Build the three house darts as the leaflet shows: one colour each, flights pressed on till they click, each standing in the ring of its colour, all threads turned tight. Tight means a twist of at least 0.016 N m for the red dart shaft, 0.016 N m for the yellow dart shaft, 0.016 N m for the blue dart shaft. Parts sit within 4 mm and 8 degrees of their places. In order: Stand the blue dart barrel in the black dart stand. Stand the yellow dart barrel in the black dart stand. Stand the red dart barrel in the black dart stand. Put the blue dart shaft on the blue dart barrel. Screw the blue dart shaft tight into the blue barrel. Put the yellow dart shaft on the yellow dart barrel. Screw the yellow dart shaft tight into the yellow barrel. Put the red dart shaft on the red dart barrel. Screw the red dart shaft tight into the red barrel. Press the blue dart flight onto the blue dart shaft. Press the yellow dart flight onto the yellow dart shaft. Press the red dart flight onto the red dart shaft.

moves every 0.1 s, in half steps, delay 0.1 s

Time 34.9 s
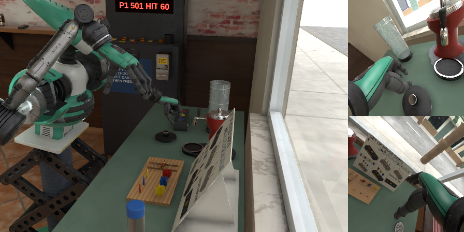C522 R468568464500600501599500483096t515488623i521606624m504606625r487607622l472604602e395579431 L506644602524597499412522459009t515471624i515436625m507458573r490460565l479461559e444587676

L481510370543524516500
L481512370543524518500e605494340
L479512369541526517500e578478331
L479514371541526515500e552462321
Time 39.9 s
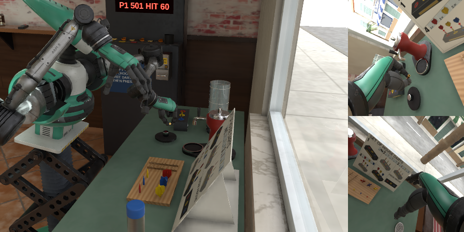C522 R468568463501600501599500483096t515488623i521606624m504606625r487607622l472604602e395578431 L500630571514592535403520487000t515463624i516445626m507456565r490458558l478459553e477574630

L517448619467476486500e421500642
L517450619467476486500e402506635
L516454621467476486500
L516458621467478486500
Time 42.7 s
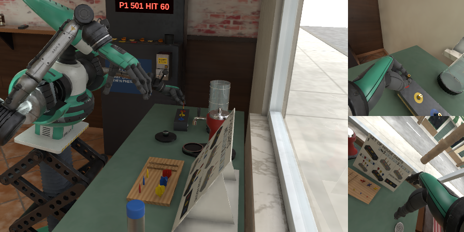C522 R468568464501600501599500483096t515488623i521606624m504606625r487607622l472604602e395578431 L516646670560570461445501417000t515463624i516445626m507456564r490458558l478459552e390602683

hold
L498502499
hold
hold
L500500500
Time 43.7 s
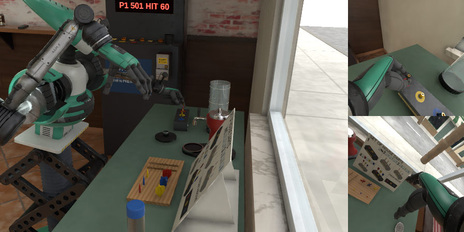C522 R468568464501600501599500483096t515488623i521606624m504606625r487607622l472604602e395578431 L516648671560570461445501417000t515463624i516445626m507456564r490458558l478459552e390602683

hold
hold
hold
L500504500
L500510500
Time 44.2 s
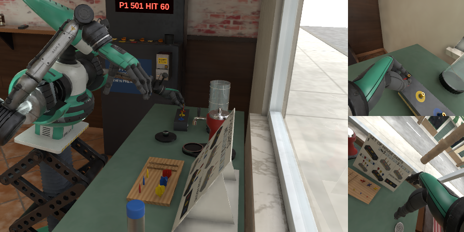C522 R468568464501600501599500483096t515488623i521606624m504606625r487607622l472604602e395578431 L516649671560570461445501417000t515463624i516445626m507456564r490458558l478459552e390602683

L500516500
L498518499
L498516499
L500512500
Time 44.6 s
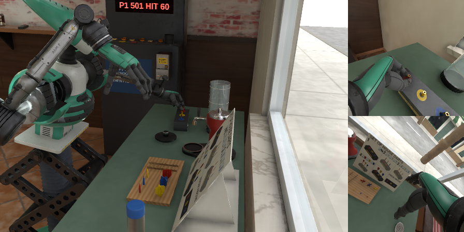C522 R468568464500600501599500483096t515488623i521606624m504606625r487607622l472604602e395578431 L516652670560570461445501417000t515463624i516445626m507456564r490458558l478459552e391603683

L500506500
hold
Lt500494498i501506498
Lt500495498i501505498m500500501
Lt500496499i501504499
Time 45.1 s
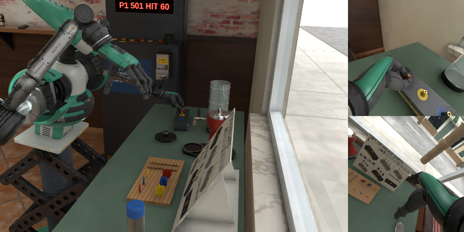C522 R468568464501600501599500483096t515488623i521606624m504606625r487607622l472604602e395578431 L516654670560570461445501417000t516463624i516445626m507456564r490458558l478459552e391604683

L500502500t500499500i500501500
Lt500501500i499500500m500500499
Lt500502500i500499500
L500500500t500503500i500499499
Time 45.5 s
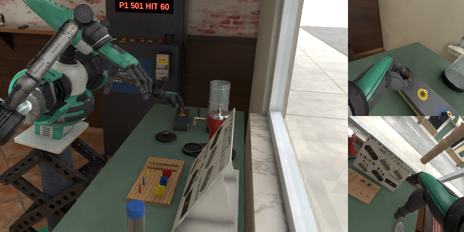C522 R468568464501600501599500483096t515488623i521606624m504606625r487607622l472604602e395578431 L516654670560570461445501417000t516463624i516443626m507455565r490458558l478459552e391604683

L500490500t500503500i500498499
L500474500t499506500i499493500m500500502r500500501l500501501
L500456500t499505500i499493500m500501505r500501504
L500446500m499500504l501502503e494492500
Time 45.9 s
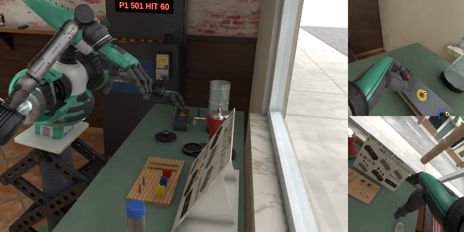C522 R468568464500600501599500483096t515488623i521606624m504606625r487607622l472604602e395578431 L516651670560570461445501417004t516467624i516441625m507455565r490458558l478459553e390603683

L500450500m499499504l501502503
L500464500m499499503r500500502l501502503
L500482500m500500502r500500502l501501503
Lm500500502r500500502
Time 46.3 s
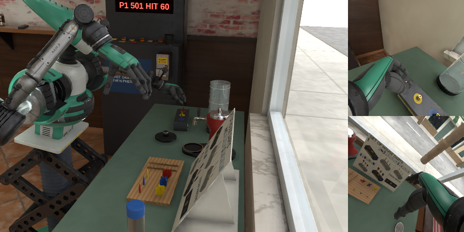C522 R468568464501600501599500483096t515488623i521606624m504606625r487607622l472604602e395578431 L516641670560570461445501417010t515471624i515436625m506455570r490459562l479461556e389601683

Lm500500502r500500502
Lr500500502l500499501
hold
Lt499504501i499494501m500501501
Lt499516502i499481502
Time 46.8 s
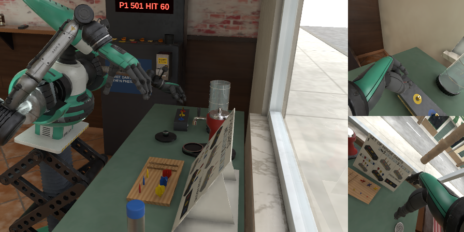C522 R468568464500600501599500483096t515488623i521606624m504606625r487607622l472604602e395578431 L516641671560570461445501417010t515471624i515436625m506456573r490459565l479461559e389601683

Lt499531501i499469501m500501501
Lt500534498i500469498m500500501l500500501
Lt501526496i501478496r500501501
Lt501514497i501489497
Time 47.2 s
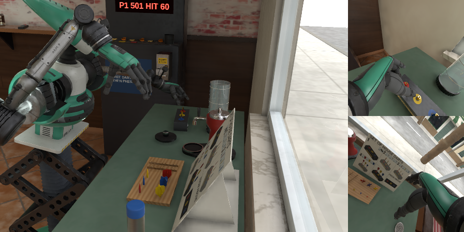C522 R468568464501600501599500483096t515488623i521606624m504606625r487607622l472604602e395578431 L516641671560570461445501417058t514503625i514402626m506456574r490459565l479461559e389601683

hold
hold
hold
L504492484502502501500t500497501i500503501
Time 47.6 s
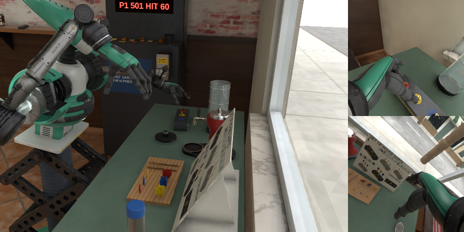C522 R468568464501600501599500483096t515488623i521606624m504606625r487607622l472604602e395578431 L516641671560570461445501417072t515512623i515394624m506456574r490460566l479461560e389601683

L507486464506506502500t500492502i500509502
L510486436509512503500t500489501i500511501
L511490410511518504500t500488501i500512500
L512492391515522505500t500490498i500511493e552490510
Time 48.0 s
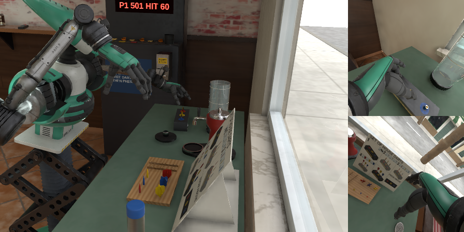C522 R468568464501600501599500483096t515488623i521606624m504606625r487607622l472604602e395578431 L517638660556573461440504420057t515503625i515405625m506456574r490460566l479461560e392600684

L507494379517524506500t500491493i500513486
L504494376519524507500t500489486i501512484
L501498375518524509500t500490484i501510489
L497500373516526508500t501490488i502510495
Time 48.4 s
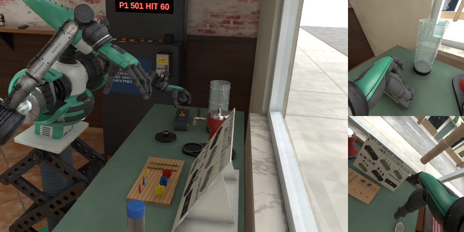C522 R468568464500600501599500483096t515488623i521606624m504606625r487607622l472604602e395578431 L518637634546581463426511433034t516489615i516422610m506456574r490460566l479461560e406595686

L494502375517526506500t501488494i501509499
L490502375519526507500t501490498i501511500
L486502374519526507500t501489500i500505500e618456462
L484502375519526507500t501493500i501505500e616452449
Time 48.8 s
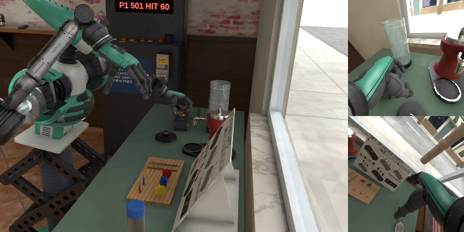C522 R468568464501600501599500483096t515488623i521606624m504606625r487607622l472604602e395578431 L516638607534588467414515451016t517476606i517434608m506456574r490460566l479461560e429587683

L483502377519526507500e614452433
L477506377518526509500t500501500i500502500e609456416
L472508377518526509500t499502499i500505499m500500498r500499498l500500499e599464408
Re500498500 L472506377517526506500t500499500i500501500m500501500r500499500l501500500e588468398
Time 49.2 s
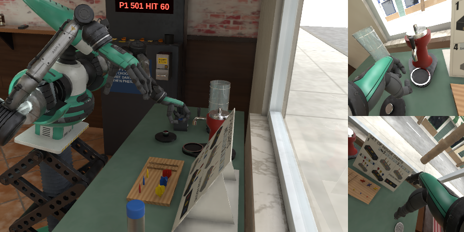C522 R468568464501600501599500483096t515488623i521606624m504606625r487607622l472604602e395579431 L511639580524594474406516470009t517471607i518437608m506456574r490460566l479461560e455577668

L470506378517526506500t500499499i500501499e576474391
L465508379519526507500t501496499i501503499m500500499r500500499l500500499e564476381
L461512379519526507500t500499500i500499500m500499500r500501500l500500501e553484377
L459510379517526506500t500498500i500501500r500500499l500500499e540490378
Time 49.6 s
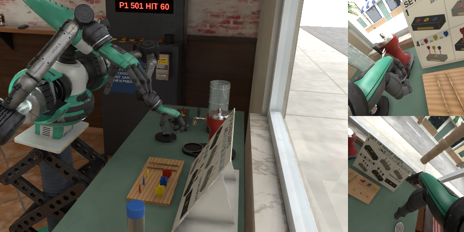C522 R468567464500600501599500483096t515488623i521606624m504606625r487607622l472604602e395578431 L504641554515598485401514491005t518469606i518440607m506457573r490459565l479461559e472571643

L456514382517526506500t500499501i499498501r500500501l500500501e529504379
L452514385517526506500m500500501e518506381
L450514386517526506500e506504383
L447518387517526506500e496512382
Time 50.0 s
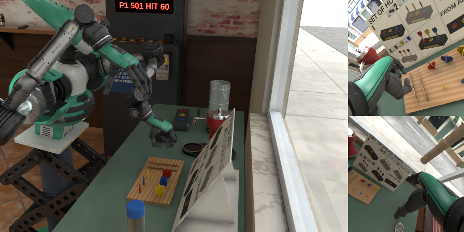C522 R469568464500600501599500483096t515488623i521606624m504606625r487607622l472604602e395578431 L494645528508600496401509512005t518468607i518438608m506456574r490460566l478461560e478570616

L445522393517524506500
L447528404513522505500e488552404
L454532422509518503500e490578433
L471536451506510502500e493576461
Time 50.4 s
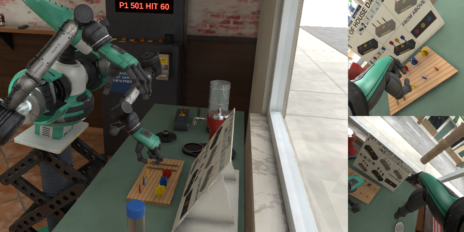C522 R468568463500600501599500483096t515488623i521606624m504606625r487607622l472604602e395578431 L482650506504600508404502529005t518468607i518438608m506456574r490460566l478461560e476576592

L486534480502504501500e495558483
L497522497e500532500
L500506500
hold
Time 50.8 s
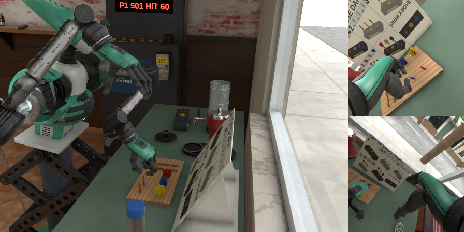C522 R468568464500600501599500483096t515488623i521606624m504606625r487607622l472604602e395578431 L479656502503599510405500532005t518468607i518438608m506456574r490460566l478461560e475589586

hold
L502506501e501510503
L502512501e501522504
L500518500e499528504
L500524500e497528501
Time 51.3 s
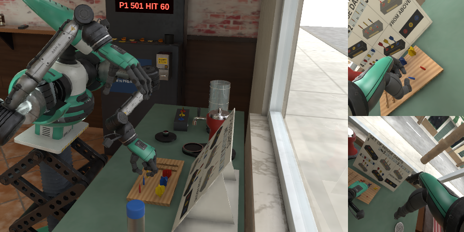C522 R468568463500600501599500483096t515488623i521606624m504606625r487607622l472604602e395578431 L479658502503599510405500532005t518468607i518438608m506456574r490460566l478461560e475591586

L500528500e497530501
L500526500e497528503
L500518500e497524503
L499512502e499520504
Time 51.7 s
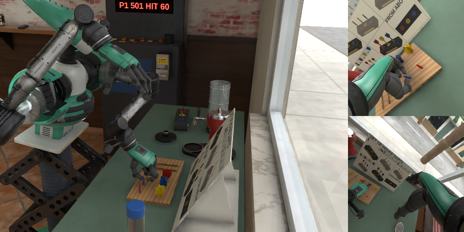C522 R468568463501600501599500483096t515488623i521606624m504606625r487607622l472604602e395578431 L479663502503599510405500532005t518468607i518438608m506456574r490460566l478461560e474597586

Le499514502
L500500500
hold
hold
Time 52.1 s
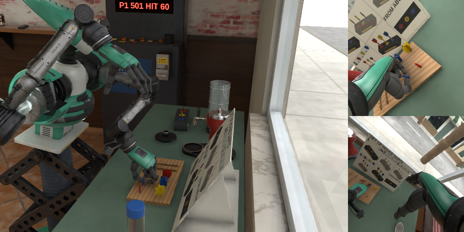C522 R468568464500600501599500483096t515488623i521606624m504606625r487607622l472604602e395578431 L479665502503599510405500532005t518468607i518438608m506456574r490460566l478461560e474600587

Lt500497500i500503500
Lt500495500i501505500
Li501505500
Li501505500
Li500505500
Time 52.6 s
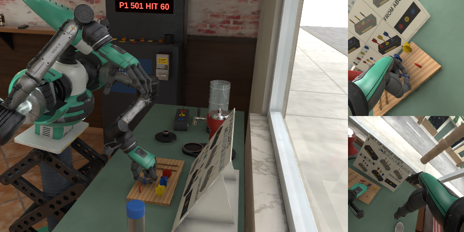C522 R468568464500600501599500483096t515488623i521606624m504606625r487607622l472604602e395578431 L479665502503599510405500532000t518463607i519443608m506456574r490460566l478461560e474600587

Lt500503499i500501499
Lt500500498i500502498m500500499r500500499l501500499
Lt501498497i501502497m500500497r500500497l501500497
L500498500i501504498
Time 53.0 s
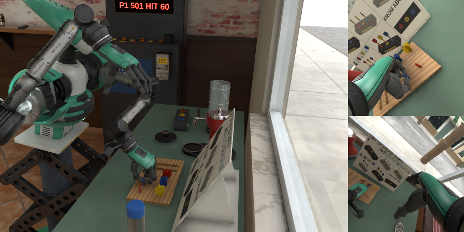C522 R468568464500600501599500483096t515488623i521606624m504606625r487607622l472604602e395578431 L479665502503599510405500532000t517465606i519445607m506456574r490460566l479461559e474600587

L500488500t500497499m500500497r500500497l501500497
L499474502t500498500m500500497r500500497l501500497e502504507
L502460511500496500500t500497500m500500497e504500512
L506450524500490500500i500503499m500500497r500500497l500500498e510484519
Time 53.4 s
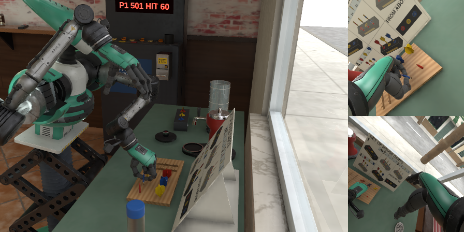C522 R468568463501600501599500483096t515488623i521606624m504606625r487607622l472604602e395578431 L479661502503599510405500532000t518464606i519446607m506456570r490460562l479461555e474600587

L515442552500480500500m500500497r500499497l500499498e517474536
L521440582500470500500e518474556
L525446602502464501500m500500497e517480570
L528456612503460499500m500499498r500499499l500499499e514480573
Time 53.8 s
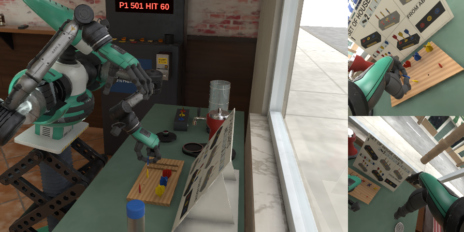C522 R468568463501600501599500483096t515488623i521606624m504606625r487607622l472604602e395578431 L483649515502600509401501515000t518464606i519446607m507456566r490459559l479460553e477596596

L529466615503456499500e512454572
L529470615502456501500e506418572
L527474618504456501500e497404573
L529476621504456499500e486402574
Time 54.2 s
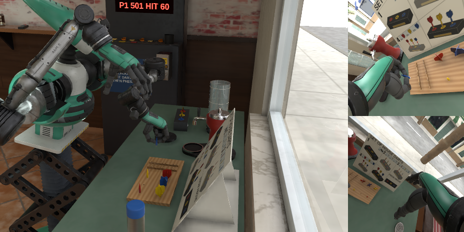C522 R468568463500600501599500483096t515488623i521606624m504606625r487607622l472604602e395578431 L489641540499600510401501483000t518464606i519446607m507455564r490458558l479459552e480586612

L529480621504454499500e479418571
L529482619504454501500e473438573
L530486622502454501500e471464581
Re502500501 L530488622502454501500e466470577
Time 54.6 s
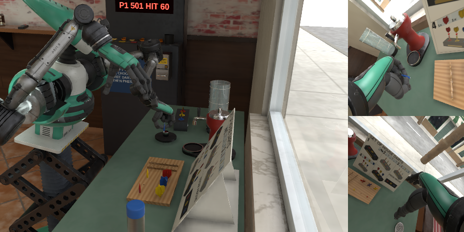C522 R468568463501600501599500483096t515488623i521606624m504606625r487607622l472604602e395578431 L495637566497599510412502452000t518464606i519446607m507455564r490458558l479459552e476569629

L529490621504454501500e465482573
L529492621504456499500e463494572
L530496623503454499500e461506573
L530498623503454499500e460516570
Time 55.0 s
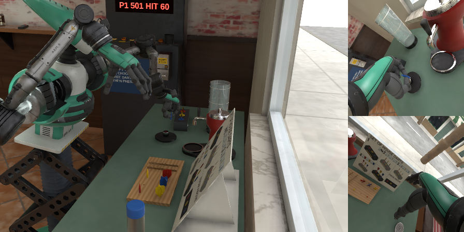C522 R468568464501600501599500483096t515488623i521606624m504606625r487607622l472604602e395578431 L500635589494599509430502428000t518464606i519446607m507455564r490458558l479459552e468565646

L530502622503454499500e460518562
L530506622503454499500e461520556
L529510621503456499500e464522547
L526518618503456499500e469524538
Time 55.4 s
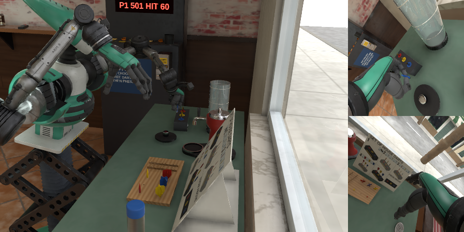C522 R468568464501600501599500483096t515488623i521606624m504606625r487607622l472604602e395578431 L507635618492599506462502407000t518464606i519446607m507455564r490458558l479459552e459569661

L524528604503462499500
L520538586503468499500
L513542552503480499500
L505536521
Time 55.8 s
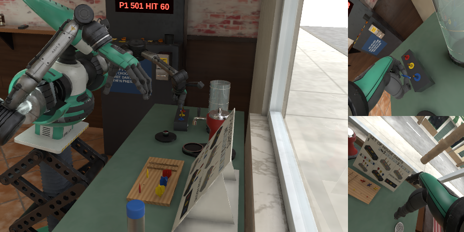C522 R468568464501600501599500483096t515488623i521606624m504606625r487607622l472604602e395578431 L512642639490599504488503401000t518464606i519446607m507455564r490458558l479459552e454574668

L498522506
hold
L500500500
hold
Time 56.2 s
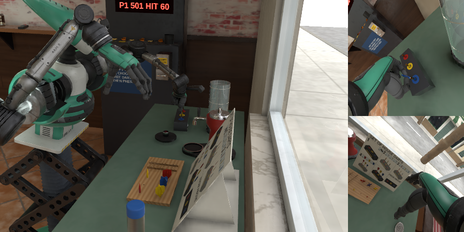C522 R468568464501600501599500483096t515488623i521606624m504606625r487607622l472604602e395578431 L512646640491599505489504401000t518464606i519446607m507455564r490458558l479459552e454576668

Lt500496498r499499499
L500502500501500496500
L500504500500500494500
L498506499500500494500
L498508499t501497499
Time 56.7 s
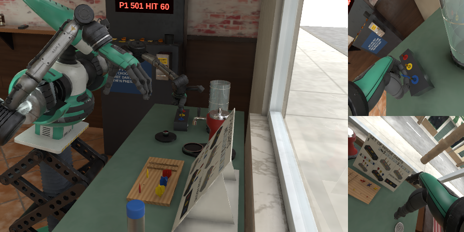C522 R468568464500600501599500483096t515488623i521606624m504606625r487607622l472604602e395578431 L513647640492600505489505401000t517464606i519446607m507455564r490458557l479459552e454576668

L500508500t500498499i500502499m500500501r500500501l500500501
Lm500501502r500501502
L500502500m500501503l500501502
hold
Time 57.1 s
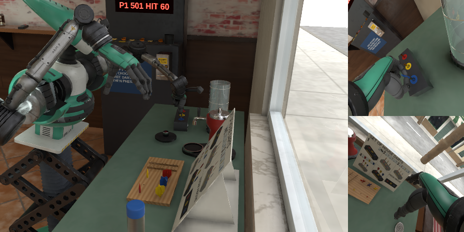C522 R468568464500600501599500483096t515488623i521606624m504606625r487607622l472604602e395578431 L513648640495600506489505401000t517464606i519446607m507456565r490458558l478459553e454577668

hold
L502502501500548500500t501497499i501503499r500500501
L504506501498596499500t501496498i501504498m500500499r500499500l501499499
L502504501498614499500t501495498i501505498m500499498r500499498l501499498e397546567
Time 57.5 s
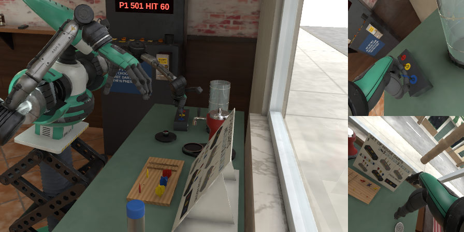C522 R469568463500600501599500483096t515488623i521606624m504606625r487607622l472604602e395578431 L513649640495600506475505403000t517464606i519446607m507456567r490459560l478460554e451577670

L502504501498616499500t501494498i501506498m500500497
L504504501500618500500i501507497m500500497r500499497l500499498
L503504499500616500500t501493497i501508496m500499498
L501504498499604497500t501491496
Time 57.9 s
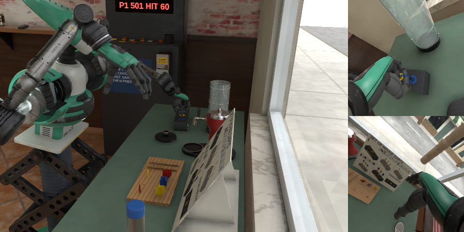C522 R468568464501600501599500483096t515488623i521606624m504606625r487607622l472604602e395578431 L514649641500600507411504455000t517464605i519446608m507456565r490458558l478459552e429587683

L501504498498592499500i502509495m500499499
L500506500498586499500
L501506498498584499500t502491496
L501506498498582499500l500500499
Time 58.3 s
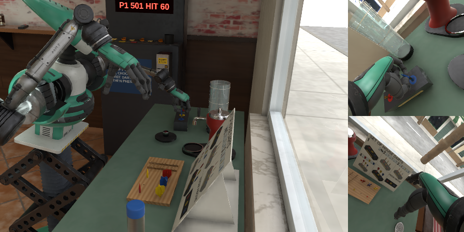C522 R468568464501600501599500483096t515488623i521606624m504606625r487607622l472604602e395578431 L515649640505600505403504526000t517463605i522446607m507455563r490457556l478458551e416591686

L501506498497582501500
L499506497497582501500
L499506496497586501500
L499506496497596501500
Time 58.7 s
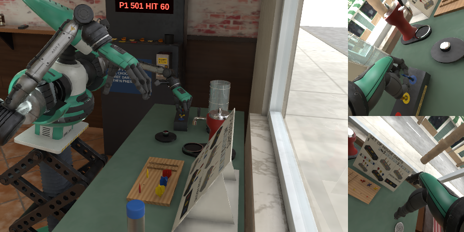C522 R468568464501600501599500483096t515488623i521606624m504606625r487607622l472604602e395578431 L515649639507600501436504577000t516463605i523447607m507455563r490457556l478458551e420590685

L499506497499608502500t504491496i498510494
L497506497499614502500e607474458
L497506497497616501500
L497506497497618501500
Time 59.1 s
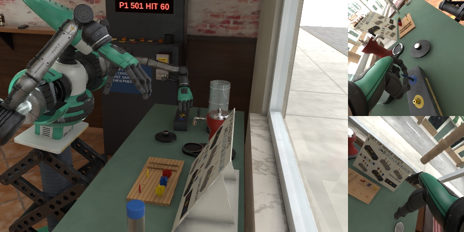C522 R468568464501600501599499483096t515488623i521606624m504606625r487607622l472604602e395578431 L515649638506600496508504600000t517463605i521446608m507455563r490457556l478458551e438585679

L496506499499616504500e596490428
L496506499501582504500
L498506499501536503500
hold
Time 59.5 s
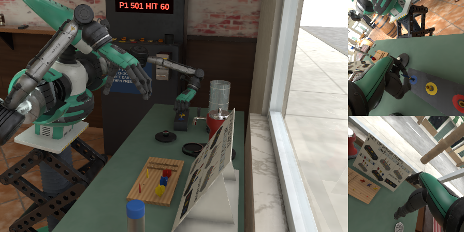C522 R468568463501600501599500483096t515488623i521606624m504606625r487607622l472604602e395578431 L514649638501600492572505569000t518464605i520446608m507455563r490457556l478458551e457583666

hold
L501502503500500494500t502491497i501509495
L503500503498492487500t501496499i500504498
L502500505500452489500t500501500i499500500
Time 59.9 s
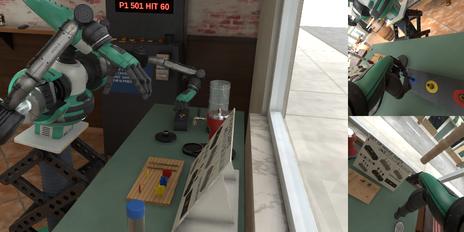C522 R468568464501600501599500483096t515488623i521606624m504606625r487607622l472604602e395578431 L514649638502600492578503563000t519464605i520446608m507455563r490457556l478458551e457583666

L502500505502408494500i499499500
L502500505501388498500t500502500i500498500
L501500504500384500500t500502500i500497500
L501500504501382498500t500504500i500496500
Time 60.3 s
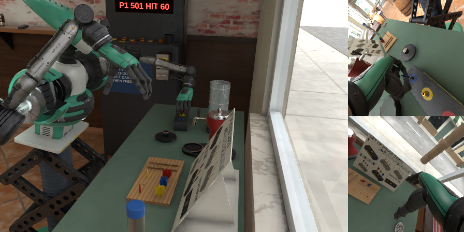C522 R468568464500600501599500483096t515488623i521606624m504606625r487607622l472604602e395578431 L515649639510599497532499595000t518465606i520445608m507455563r490457556l478458551e443584677

L499498502501384498500
L499496502499396497500t500501500i499496500m500501504r500501502l501501503
L499496502499408496500i499497500m500501506r500503504l500501503e436518511
L499498502499412496500t499499501m500500506r500502506l501502506
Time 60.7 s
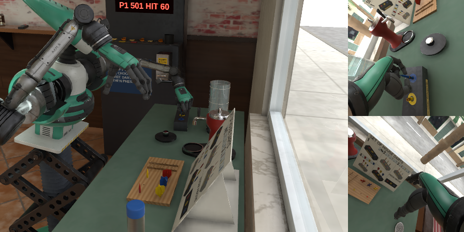C522 R468568464500600501599500483096t515488623i521606624m504606625r487607622l472604602e395578431 L515649640508600506451499587006t518469606i520441608m507455564r490457557l478459551e424588684

L500498500499414497500i499499500m500500506r500501503l500501503
L500498500501414498500m500501505r500500502
L497500501503412499500m500501504r500500502l500500502
L497498501501410498500
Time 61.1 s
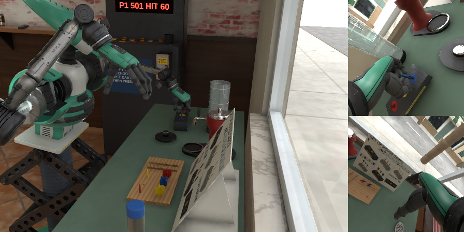C522 R468568464501600501599500483096t515488623i521606624m504606625r487607622l472604602e395578431 L515649641503600509408499540006t517468607i518438608m507456572r490460562l478460556e417590685

L497498501501404498500r500500502
L498498499503396499500r500500502l501500502
L498500499502388501500r500500502e599474472
L499500497502384501500r500500502
